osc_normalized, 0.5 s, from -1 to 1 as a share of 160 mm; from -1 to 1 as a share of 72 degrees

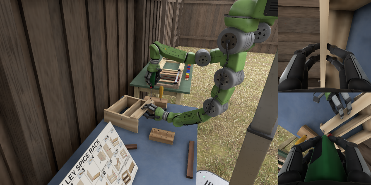R 599 76 262, 4 2 -100, 35 93 4, 18, tips 20 -16 144, 18 18 145, -18 18 145, -18 -18 145. L 561 202 104, 98 22 0, 0 0 -100, 8, tips 18 9 145, 18 -15 146, -18 -15 146, -18 9 145. Base. Camera -154 1097 790, 59 -68 -43, -75 -66 3

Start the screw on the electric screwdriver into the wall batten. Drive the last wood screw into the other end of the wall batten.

[-0.001, 0.000, -0.019, 0.000, 0.000, 0.000, 0.96, 0.000, 0.000, 0.000, 0.000, 0.000, 0.000, 0.000, 0.000, 0.000, 0.000, 0.000, 0.000, -0.002, -0.001, 0.002, 0.000, 0.000, 0.000, 1.00, 0.000, 0.000, 0.000, 0.000, 0.000, 0.000, 0.000, 0.000, 0.000, 0.000, 0.000, 0.000, 0.000, 0.000, 0.000]
